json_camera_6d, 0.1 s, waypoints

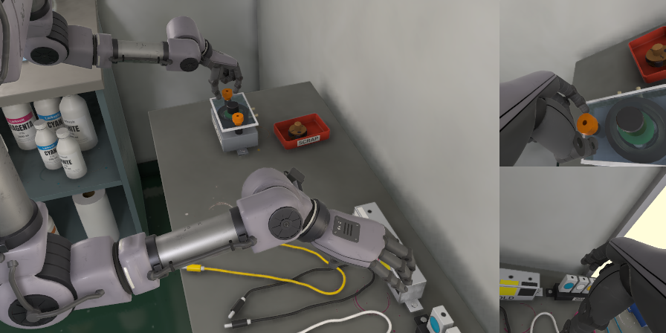R 193 156 803, 34 67 66, 92 -8 -39, 96, tips 15 -12 123, 26 105 124, 5 106 125, -16 106 122, -40 102 103. L -64 -206 1362, 4 76 65, -76 44 -48, 22, tips 15 -21 124, 23 -73 125, 5 -44 74, -11 -40 66, -27 -38 59. Base. Camera 838, -5 -75 -66
{"right": {"position": [0.193, 0.156, 0.803], "rotation": [0.210, -0.736, 0.643, 0.918, -0.077, -0.388], "gripper": 0.096, "thumb": [0.015, -0.012, 0.123], "index": [0.026, 0.105, 0.124], "middle": [0.005, 0.106, 0.125], "ring": [-0.016, 0.106, 0.122], "little": [-0.040, 0.102, 0.103]}, "left": {"position": [-0.064, -0.206, 1.362], "rotation": [0.653, 0.472, -0.592, -0.757, 0.444, -0.480], "gripper": 0.022, "thumb": [0.015, -0.021, 0.124], "index": [0.023, -0.073, 0.125], "middle": [0.005, -0.044, 0.074], "ring": [-0.011, -0.040, 0.066], "little": [-0.027, -0.038, 0.059]}, "base": [0.000, 0.000, 0.000]}

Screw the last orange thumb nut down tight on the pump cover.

{"right": {"position": [0.193, 0.156, 0.802], "rotation": [0.210, -0.735, 0.645, 0.919, -0.076, -0.386], "gripper": 0.096, "thumb": [0.015, -0.012, 0.123], "index": [0.026, 0.105, 0.124], "middle": [0.005, 0.106, 0.125], "ring": [-0.016, 0.106, 0.122], "little": [-0.040, 0.102, 0.103]}, "left": {"position": [-0.066, -0.205, 1.361], "rotation": [0.999, -0.031, -0.027, 0.000, 0.659, -0.752], "gripper": 0.023, "thumb": [0.014, -0.021, 0.124], "index": [0.023, -0.073, 0.125], "middle": [0.005, -0.044, 0.073], "ring": [-0.011, -0.040, 0.066], "little": [-0.027, -0.038, 0.059]}, "base": [0.001, 0.000, 0.000]}
